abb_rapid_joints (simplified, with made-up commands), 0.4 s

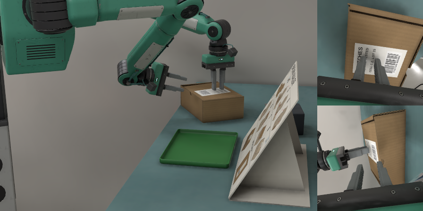R joints 93 -6 -136 109 -162 99 52, 556 38 1003, 96 0 -29, -29 1 -96, 30. L joints 84 12 -101 65 89 -76 -37, 698 33 981, 0 0 -100, -100 3 0, 19. Torso joints 765. Base. Camera -113 -1681 1475, 31 91 -29, 95 -33 -2
T_ROB_R: MoveAbsJ [92.8,-6.0,-136.5,109.3,-162.2,98.6,52.4], v10, fine, tool0;
T_ROB_R: g_MoveTo 30.3;
T_ROB_L: MoveAbsJ [83.9,11.8,-100.9,65.3,89.3,-76.2,-37.5], v10, fine, tool0;
T_ROB_L: g_MoveTo 19.0;
Set_torso [764.9];
Set_base [0.0,0.0,0.0];

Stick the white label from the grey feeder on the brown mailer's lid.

T_ROB_R: MoveAbsJ [93.6,-7.4,-135.1,114.6,-160.0,104.3,53.7], v150, fine, tool0;
T_ROB_L: MoveAbsJ [84.8,15.8,-102.7,76.6,88.1,-75.0,-29.9], v150, fine, tool0;
Set_torso [763.6];
Set_base [-0.1,0.1,0.0];
